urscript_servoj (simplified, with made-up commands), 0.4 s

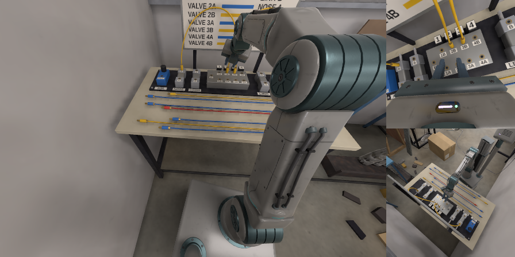R joints -15 17 -2 84 -1 43 21, 671 142 141, 58 11 -81, -7 -98 -18, 28. Torso joints 251. Base. Camera -4 168 454, 59 14 -79, 24 -97 0
servoj([-0.2697, 0.2942, -0.0392, 1.4745, -0.0252, 0.7462, 0.3724])
rq_move(189)
set_torso([0.251])
set_base([0.000, 0.000, 0.0000])

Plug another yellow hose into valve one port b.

servoj([-0.3335, 0.3181, -0.0474, 1.3548, 0.0341, 1.0092, 0.6293])
rq_move(196)
set_base([0.000, 0.000, 0.0001])
